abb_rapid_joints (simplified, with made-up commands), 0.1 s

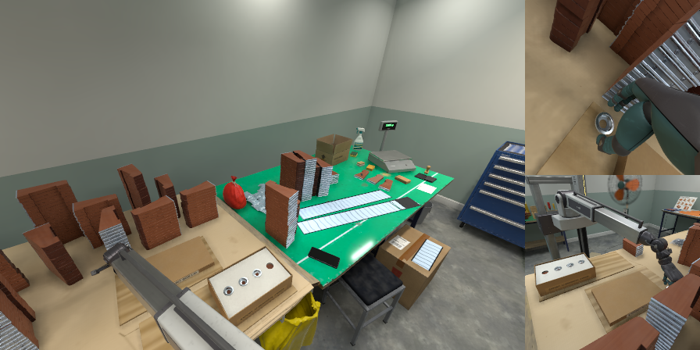R joints -8 79 327 -11 -42 18, 949 122 38, 2 0 -100, 100 -7 2, 53, tips 15 13 122, 24 81 123, 7 81 123, -9 31 78, -18 32 70. Torso joints 696. Base. Camera 19 108 904, 63 -62 -48, -70 -71 0
MoveAbsJ [-8.3,78.6,327.5,-11.4,-41.7,18.5], v10, fine, tool0;
g_MoveTo 52.8;
Set_thumb [14.9,13.3,122.1];
Set_index [24.1,81.1,123.2];
Set_middle [6.7,80.9,122.8];
Set_ring [-8.6,31.2,77.9];
Set_little [-18.2,31.9,69.9];
Set_torso [696.2];
Set_base [0.0,0.0,0.0];

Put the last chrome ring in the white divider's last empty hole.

MoveAbsJ [-8.2,78.5,327.6,-11.3,-41.6,18.3], v30, fine, tool0;
g_MoveTo 53.2;
Set_thumb [15.0,12.6,122.0];
Set_index [24.1,81.2,123.2];
Set_middle [5.7,82.0,122.8];
Set_ring [-8.6,30.9,76.6];
Set_little [-17.7,32.5,69.8];
Set_base [0.3,0.0,0.0];
